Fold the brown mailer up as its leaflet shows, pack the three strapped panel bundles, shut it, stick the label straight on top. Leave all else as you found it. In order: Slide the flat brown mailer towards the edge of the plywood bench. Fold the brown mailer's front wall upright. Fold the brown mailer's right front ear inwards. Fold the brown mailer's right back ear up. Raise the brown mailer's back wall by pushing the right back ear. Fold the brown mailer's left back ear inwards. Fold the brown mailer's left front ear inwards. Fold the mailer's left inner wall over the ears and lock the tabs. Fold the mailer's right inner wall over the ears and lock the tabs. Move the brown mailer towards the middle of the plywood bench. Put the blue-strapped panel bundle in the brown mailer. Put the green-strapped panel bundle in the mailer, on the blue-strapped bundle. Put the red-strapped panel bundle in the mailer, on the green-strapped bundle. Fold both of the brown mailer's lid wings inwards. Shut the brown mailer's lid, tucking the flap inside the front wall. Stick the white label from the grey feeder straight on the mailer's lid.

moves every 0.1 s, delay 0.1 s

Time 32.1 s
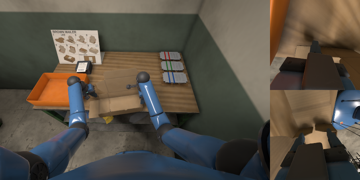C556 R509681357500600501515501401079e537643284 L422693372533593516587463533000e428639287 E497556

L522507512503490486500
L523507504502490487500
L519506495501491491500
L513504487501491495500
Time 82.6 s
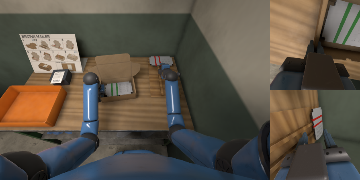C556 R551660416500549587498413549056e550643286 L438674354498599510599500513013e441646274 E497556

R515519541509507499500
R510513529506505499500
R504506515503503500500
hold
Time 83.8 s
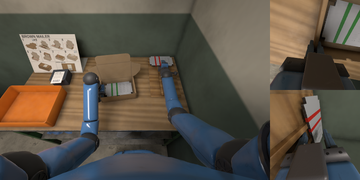C556 R557672437508540591501408540056e551631305 L438674354498599510599500513013e441646274 E497556

R500501520500500500460
R500495512500500500460
R500490504500500500460
R500487501500500500460
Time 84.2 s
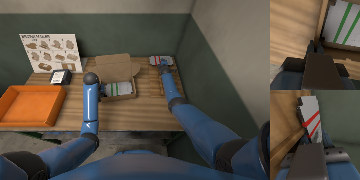C556 R557671442508540591501409540032e551625312 L438674354498599510599500513013e441646274 E497556

R500487500500500500468
R501488499
R501489499
R500493500
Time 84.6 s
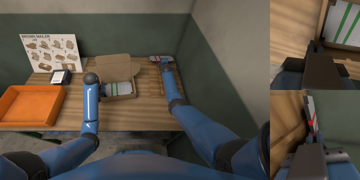C556 R557666442508540591501408540010e551627310 L438674354498599510599500513013e441646274 E497556

hold
hold
R501484494
R503471487499498500500
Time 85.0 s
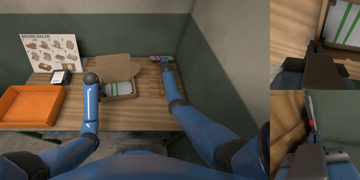C556 R557665441508542591501409542010e551628308 L438674354498599510599500513013e441646274 E497556

R505466480500496500500
R507473470499495500500
R510480458499494500500
R510485448498493500500
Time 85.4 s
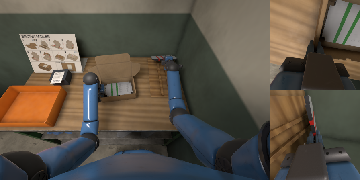C556 R560654428500546589498411546010e554637296 L438674354498599510599500513013e441646274 E497556

R506488446498494499500
R499487449498496499500
R489487448498498499500
R480487446498499500500
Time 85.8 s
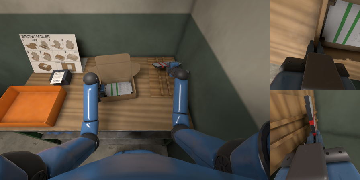C556 R559650404495551586494414551010e553646279 L438674354498599510599501513013e441646274 E497556

R472489446497499500500
R466489449497500499500
R460489456497500499500
R455488463497500500500
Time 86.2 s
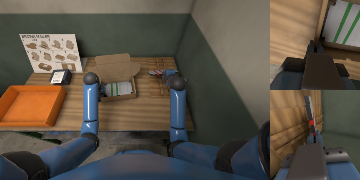C556 R545646382496557582492418557010e549650263 L438674354498599510599500513013e441646274 E497556

R449487470496499500500
R445487477495499500500
R441488484495500500500
R438490489495500500500
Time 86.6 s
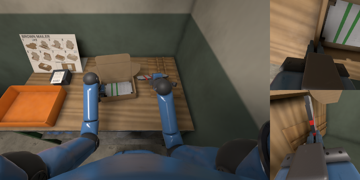C556 R522642371497565576492424565010e544650264 L438674354498599510599500513013e441646274 E497556

R437492494495499500500
R437493497496499500500
R438491498496499500500
R440490498496499500500
